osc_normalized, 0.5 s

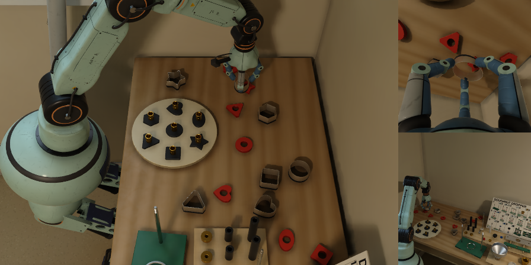R 465 156 887, 2 0 -100, 15 99 1, 45, tips 0 -29 145, 27 15 145, -27 16 146. Base. Camera 340 -857 1987, 0 60 -80, 100 0 0

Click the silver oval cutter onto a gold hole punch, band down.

[-0.566, -0.433, 0.041, -0.005, 0.001, 0.152, 0.57, 0.000, 0.000, 0.000, 0.000, 0.000, 0.000, 0.000, 0.000, 0.000, 0.000, 0.000, 0.000]
